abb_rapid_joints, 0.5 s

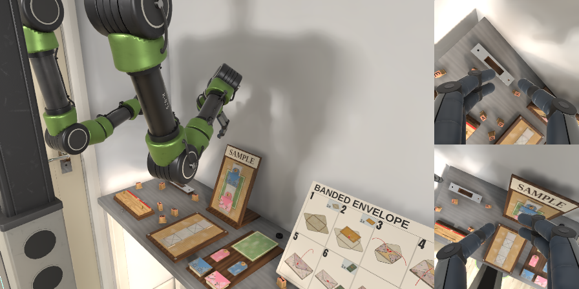R joints -15 12 112 45 -103 94, 542 -13 340, 34 15 -93, 38 -93 -1, 33, tips 0 -26 146, 12 25 147, -12 25 147. L joints 11 1 102 43 -68 103, 585 241 215, 37 1 -93, 53 -83 20, 33, tips 0 25 145, 12 -24 146, -12 -24 146. Torso joints 808. Base. Camera -304 -776 727, 70 62 -36, 66 -75 0
T_ROB_R: MoveAbsJ [-14.5,12.2,112.0,44.7,-103.4,93.6], vmax, fine, tool0;
T_ROB_R: g_MoveTo 33.4;
T_ROB_R: Set_thumb [0.0,-25.9,145.6];
T_ROB_R: Set_index [11.5,24.7,146.7];
T_ROB_R: Set_middle [-11.5,24.7,146.7];
T_ROB_L: MoveAbsJ [10.9,0.8,102.1,42.7,-68.0,102.7], vmax, fine, tool0;
T_ROB_L: g_MoveTo 32.5;
T_ROB_L: Set_thumb [0.0,25.1,145.4];
T_ROB_L: Set_index [11.5,-24.5,146.4];
T_ROB_L: Set_middle [-11.5,-24.5,146.4];
Set_torso [808.3];
Set_base [0.0,0.0,0.0];

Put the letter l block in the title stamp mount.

T_ROB_R: MoveAbsJ [-14.5,12.2,111.9,44.7,-103.3,93.6], vmax, fine, tool0;
T_ROB_R: g_MoveTo 33.6;
T_ROB_R: Set_thumb [0.0,-25.9,144.9];
T_ROB_R: Set_index [11.5,24.9,146.5];
T_ROB_R: Set_middle [-11.5,24.9,146.5];
T_ROB_L: MoveAbsJ [10.9,0.9,101.9,42.7,-68.0,102.6], vmax, fine, tool0;
T_ROB_L: g_MoveTo 33.1;
T_ROB_L: Set_thumb [0.0,25.4,145.4];
T_ROB_L: Set_index [11.5,-24.9,146.5];
T_ROB_L: Set_middle [-11.5,-24.9,146.5];
Set_base [15.4,13.4,0.0];
